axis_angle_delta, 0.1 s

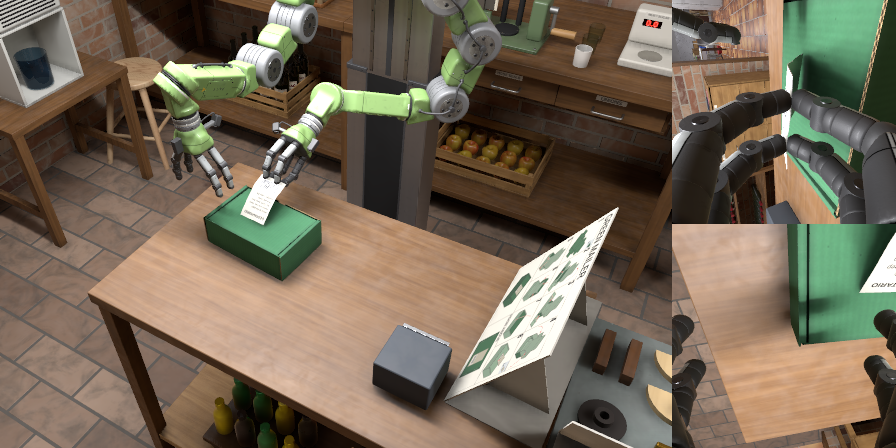R 568 -158 158, -1 11 -99, 9 99 10, 124, tips 18 -70 147, 18 70 147, -18 70 147, -18 -70 147. L 468 -27 148, 90 -8 -43, -43 3 -90, 0, tips 18 11 145, 18 -3 144, -18 -4 144, -18 9 145. Base. Camera 1394 730 1071, -63 -39 -67, -52 85 -1

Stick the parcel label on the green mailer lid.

right position: 0.1 0.1 -0.1; rotation: -0.38 0.82 0.42 0.2; gripper: 12.4; thumb: 0.0 0.0 0.0; index: 0.0 0.0 0.0; middle: 0.0 0.1 0.0; ring: 0.0 0.0 0.0
left position: 1.8 -0.1 1.4; rotation: -0.10 -0.99 -0.01 3.8; thumb: 0.0 -0.2 -0.1; index: 0.0 0.3 -0.1; middle: 0.0 0.6 -0.2; ring: -0.1 -0.4 -0.2
base: 0.0 0.0 0.0
